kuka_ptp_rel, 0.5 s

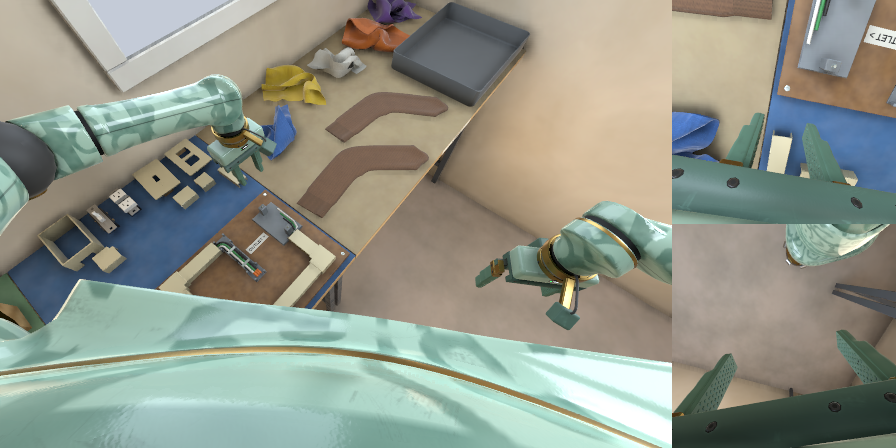R joints 58 71 -94 129 -146 83 -140, 277 -299 114, -1 0 -100, 0 100 0, 110. L joints 60 41 -80 80 94 -89 123, 481 269 81, 0 0 -100, -84 54 0, 43. Torso joints 468. Base. Camera 92 9 645, 45 6 -89, 14 -99 0

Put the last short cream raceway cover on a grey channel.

R: PTP_REL {A1 0.00, A2 0.01, A3 -0.01, A4 0.08, A5 -0.07, A6 0.04, A7 0.06}
L: PTP_REL {A1 -1.32, A2 -3.52, A3 3.69, A4 -21.15, A5 1.00, A6 5.32, A7 -18.13}
